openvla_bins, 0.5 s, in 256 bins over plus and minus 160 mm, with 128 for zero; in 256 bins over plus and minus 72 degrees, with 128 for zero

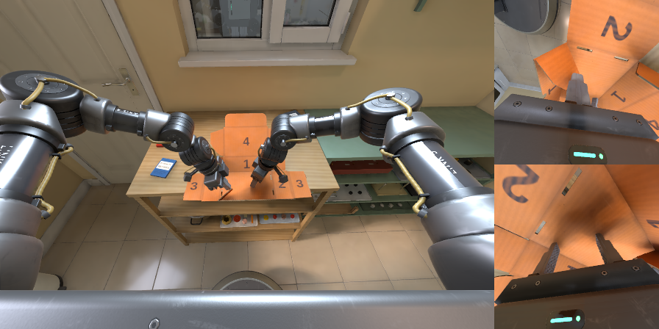R 46 61 712, -21 52 83, -55 64 -54, 69. L -76 85 637, 37 59 71, -3 -76 65, 0. Base. Head 0 50. Camera 601, 0 -64 -77

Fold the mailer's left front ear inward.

128 128 128 128 128 128 161 116 127 128 128 128 128 0 128 128 128 128 128
